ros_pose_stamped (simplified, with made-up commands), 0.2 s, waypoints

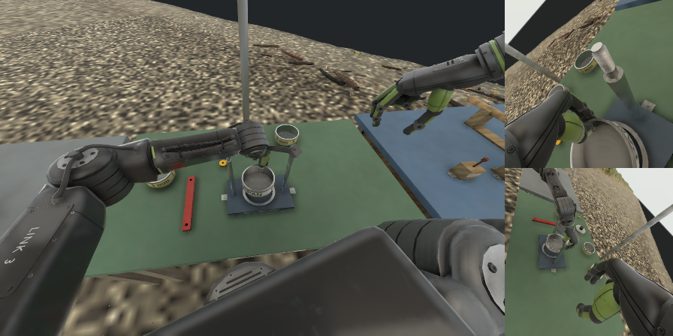R 257 -440 1055, -1 0 -100, 83 56 0, 46, tips 15 16 124, 23 77 125, 6 78 125, -10 40 66, -22 40 59. L 412 -198 829, -8 6 -99, -79 60 10, 0, tips 14 -41 124, 23 -52 125, 6 -52 124, -10 -43 56, -22 -42 51. Base. Head -22 52. Camera 90 -32 1292, 57 -23 -79, -38 -93 0
right_pose: {position: {x: 0.2575, y: -0.4396, z: 1.0553}, orientation: {x: -0.469, y: -0.883, z: 0.000, w: 0.003}}
right_gripper: {position: 0.0464}
right_thumb: {thumb_x: 0.0152, thumb_y: 0.0160, thumb_z: 0.1242}
right_index: {index_x: 0.0234, index_y: 0.0772, index_z: 0.1255}
right_middle: {middle_x: 0.0060, middle_y: 0.0776, middle_z: 0.1250}
right_ring: {ring_x: -0.0100, ring_y: 0.0401, ring_z: 0.0660}
right_little: {little_x: -0.0216, little_y: 0.0395, little_z: 0.0592}
left_pose: {position: {x: 0.4115, y: -0.1982, z: 0.8294}, orientation: {x: 0.445, y: -0.894, z: -0.045, w: 0.022}}
left_gripper: {position: 0.0000}
left_thumb: {thumb_x: 0.0144, thumb_y: -0.0409, thumb_z: 0.1236}
left_index: {index_x: 0.0230, index_y: -0.0519, index_z: 0.1253}
left_middle: {middle_x: 0.0056, middle_y: -0.0522, middle_z: 0.1244}
left_ring: {ring_x: -0.0103, ring_y: -0.0429, ring_z: 0.0559}
left_little: {little_x: -0.0220, little_y: -0.0417, little_z: 0.0506}
base: {forward: 0.0000, left: 0.0000, turn_left: 0.000}
head: {pan: -0.387, tilt: 0.908}

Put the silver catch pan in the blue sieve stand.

right_pose: {position: {x: 0.2576, y: -0.4395, z: 1.0553}, orientation: {x: -0.469, y: -0.883, z: 0.000, w: 0.002}}
right_gripper: {position: 0.0465}
right_thumb: {thumb_x: 0.0153, thumb_y: 0.0158, thumb_z: 0.1242}
right_index: {index_x: 0.0234, index_y: 0.0773, index_z: 0.1255}
right_middle: {middle_x: 0.0060, middle_y: 0.0778, middle_z: 0.1250}
right_ring: {ring_x: -0.0101, ring_y: 0.0395, ring_z: 0.0659}
right_little: {little_x: -0.0210, little_y: 0.0398, little_z: 0.0594}
left_pose: {position: {x: 0.4102, y: -0.1985, z: 0.8267}, orientation: {x: 0.447, y: -0.893, z: -0.047, w: 0.021}}
left_thumb: {thumb_x: 0.0202, thumb_y: -0.0789, thumb_z: 0.1006}
left_index: {index_x: 0.0182, index_y: -0.0304, index_z: 0.1142}
left_middle: {middle_x: 0.0047, middle_y: -0.0346, middle_z: 0.1137}
left_ring: {ring_x: -0.0104, ring_y: -0.0432, ring_z: 0.0559}
left_little: {little_x: -0.0213, little_y: -0.0409, little_z: 0.0512}
base: {forward: -0.0001, left: -0.0002, turn_left: 0.000}
head: {pan: -0.384, tilt: 0.907}
